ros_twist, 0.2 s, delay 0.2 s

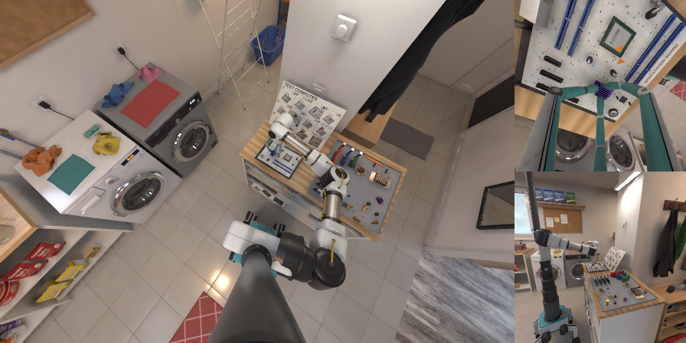R 577 111 44, -6 6 -100, -97 23 8, 17, tips 0 -10 198, 15 8 199, -15 9 199. Base. Camera 37 17 1061, 33 13 -93, 37 -93 0

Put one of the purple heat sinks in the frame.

twist: {linear: {x: 0.000, y: 0.000, z: -0.021}, angular: {x: 0.00, y: 0.00, z: 0.00}}
gripper: {position: 0.013}
thumb: {thumb_x: 0.000, thumb_y: 0.000, thumb_z: 0.000}
index: {index_x: 0.000, index_y: 0.000, index_z: 0.000}
middle: {middle_x: 0.000, middle_y: 0.000, middle_z: 0.000}
cmd_vel: {linear: {x: 0.000, y: 0.000}, angular: {z: 0.00}}
